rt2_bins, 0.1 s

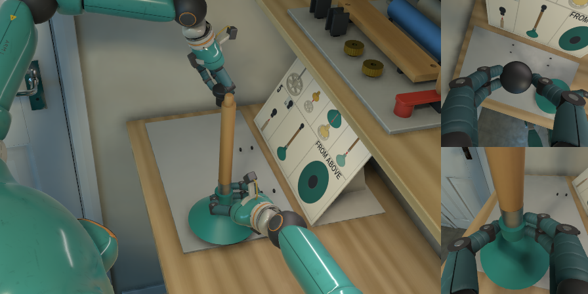R 492 51 100, 15 90 -40, 99 -17 0, 31, tips 0 -27 145, 12 22 146, -12 21 146. L 610 219 243, 37 -3 -93, -12 -99 -1, 40, tips 0 32 145, 12 -24 146, -12 -26 146. Base. Camera -92 -597 944, 51 59 -63, 77 -63 3

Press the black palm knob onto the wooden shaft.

0 128 128 128 128 128 128 222 128 128 128 128 128 128 128 128 128 121 119 142 128 128 122 204 128 128 128 128 128 128 128 128 128 128 128 128
